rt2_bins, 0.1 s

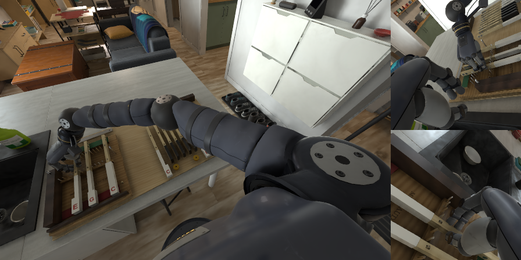R 563 217 978, 1 4 -100, 5 100 4, 6, tips 15 37 124, 24 59 125, 6 58 126, -10 43 56, -22 42 51. L 520 441 1131, 11 -28 -96, -35 89 -29, 14, tips 15 -32 124, 23 -61 125, 6 -61 125, -10 -40 66, -21 -39 59. Base. Camera 113 -40 1501, 51 -34 -79, -55 -83 0

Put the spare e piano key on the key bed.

0 128 128 127 128 128 128 255 128 124 129 128 130 128 128 131 129 128 128 128 128 128 128 128 128 128 128 128 128 218 128 128 128 128 128 128 128 128 128 128 128 128 128 128 128 128 128 128
